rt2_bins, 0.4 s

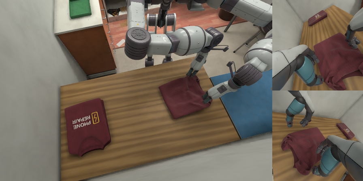R 492 188 948, -14 11 -98, 77 -61 -18, 55, tips 21 21 153, 30 96 155, 6 96 155. L 681 264 949, -10 17 -98, -48 85 19, 55, tips 21 -20 153, 30 -96 155, 6 -96 155. Base. Camera 1017 -164 1801, -40 -6 -92, -3 100 -5

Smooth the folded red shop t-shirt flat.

0 134 117 131 127 127 128 135 128 128 128 128 128 128 128 128 128 133 116 131 126 127 128 135 128 128 128 128 128 128 128 128 128 128 128 128
